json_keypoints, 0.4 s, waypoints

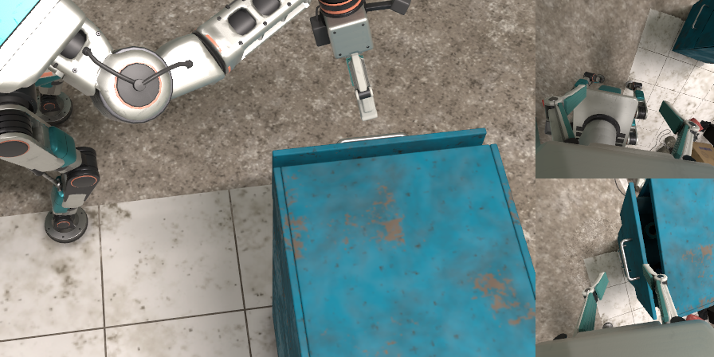R 709 -382 188, 19 -26 -95, -9 -97 24, 75. L 338 -59 307, 0 0 -100, 0 -100 0, 144. Camera 383 -1166 1363, 11 49 -87, 98 -21 0
{"right": {"points": [685.8, -350.8, 301.2, 713.4, -335.7, 176.0, 704.7, -427.8, 199.3]}, "left": {"points": [337.8, -58.5, 427.4, 337.9, -140.5, 307.4, 337.7, 23.5, 307.4]}}

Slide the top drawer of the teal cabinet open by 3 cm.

{"right": {"points": [686.0, -350.2, 304.3, 712.3, -335.2, 178.8, 703.6, -427.3, 202.3]}, "left": {"points": [337.8, -58.7, 427.2, 337.9, -140.7, 307.2, 337.8, 23.3, 307.2]}}
